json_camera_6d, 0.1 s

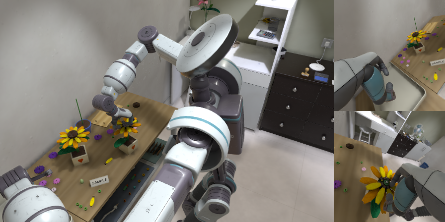R -251 97 1536, -9 80 59, 85 -24 46, 14, tips 24 34 133, 26 82 135, 8 54 92. L -531 328 1040, 0 77 64, 67 47 -57, 14, tips 24 -34 133, 26 -82 135, 9 -54 93. Base. Camera 1271, 0 -77 -64
{"right": {"position": [-0.251, 0.097, 1.536], "rotation": [-0.512, -0.546, 0.663, 0.854, -0.244, 0.459], "gripper": 0.014, "thumb": [0.024, 0.034, 0.133], "index": [0.026, 0.082, 0.135], "middle": [0.008, 0.054, 0.092]}, "left": {"position": [-0.531, 0.328, 1.040], "rotation": [0.740, -0.431, 0.516, 0.672, 0.473, -0.569], "gripper": 0.014, "thumb": [0.024, -0.034, 0.133], "index": [0.026, -0.082, 0.135], "middle": [0.009, -0.054, 0.093]}, "base": [0.000, 0.000, 0.000]}

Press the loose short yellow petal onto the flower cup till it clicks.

{"right": {"position": [-0.251, 0.102, 1.542], "rotation": [-0.511, -0.549, 0.661, 0.854, -0.238, 0.463], "gripper": 0.014, "thumb": [0.024, 0.034, 0.133], "index": [0.025, 0.083, 0.135], "middle": [0.009, 0.054, 0.093]}, "left": {"position": [-0.531, 0.327, 1.040], "rotation": [0.740, -0.431, 0.516, 0.672, 0.473, -0.569], "gripper": 0.014, "thumb": [0.024, -0.034, 0.133], "index": [0.026, -0.082, 0.135], "middle": [0.009, -0.054, 0.093]}, "base": [0.000, 0.000, 0.000]}
